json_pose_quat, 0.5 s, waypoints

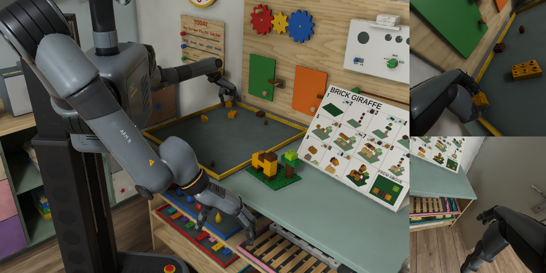R 395 -315 871, 0 0 -100, 100 0 0, 96, tips 17 -13 122, 29 106 123, 6 107 125, -18 107 121. L 338 782 725, 0 1 -100, -96 -27 0, 25, tips 16 -26 123, 25 -68 124, 6 -68 124, -13 -40 63. Base. Camera 438 -987 1464, -11 88 -47, 99 12 -1
{"right": {"position": [0.395, -0.315, 0.871], "rotation": [0.000, -0.707, -0.707, 0.000], "gripper": 0.096, "thumb": [0.017, -0.013, 0.122], "index": [0.029, 0.106, 0.123], "middle": [0.006, 0.107, 0.125], "ring": [-0.018, 0.107, 0.121]}, "left": {"position": [0.338, 0.782, 0.725], "rotation": [0.005, -0.796, 0.605, 0.003], "gripper": 0.025, "thumb": [0.016, -0.026, 0.123], "index": [0.025, -0.068, 0.124], "middle": [0.006, -0.068, 0.124], "ring": [-0.013, -0.040, 0.063]}, "base": [0.000, 0.000, 0.000]}

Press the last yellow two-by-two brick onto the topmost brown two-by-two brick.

{"left": {"position": [0.338, 0.782, 0.738], "gripper": 0.010, "thumb": [0.022, -0.065, 0.105], "index": [0.023, -0.048, 0.117], "middle": [0.006, -0.047, 0.115], "ring": [-0.013, -0.041, 0.058]}}
